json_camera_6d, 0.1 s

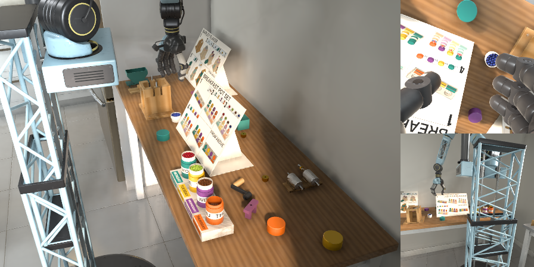R -111 -261 1824, 3 86 50, -64 -37 67, 66, tips 0 -46 176, 30 43 178, 0 44 178, -30 43 178. Base. Camera 969, -3 -87 -50
{"arm": {"position": [-0.111, -0.261, 1.824], "rotation": [-0.771, 0.337, -0.540, -0.636, -0.375, 0.675], "gripper": 0.066, "thumb": [0.000, -0.046, 0.176], "index": [0.030, 0.043, 0.178], "middle": [0.000, 0.044, 0.178], "ring": [-0.030, 0.043, 0.178]}, "base": [0.000, 0.000, 0.000]}

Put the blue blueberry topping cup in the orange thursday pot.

{"arm": {"position": [-0.116, -0.274, 1.865], "rotation": [-0.663, 0.390, -0.639, -0.749, -0.318, 0.582], "gripper": 0.066, "thumb": [0.000, -0.046, 0.176], "index": [0.030, 0.044, 0.178], "middle": [0.000, 0.044, 0.178], "ring": [-0.030, 0.044, 0.178]}, "base": [0.000, 0.000, 0.000]}
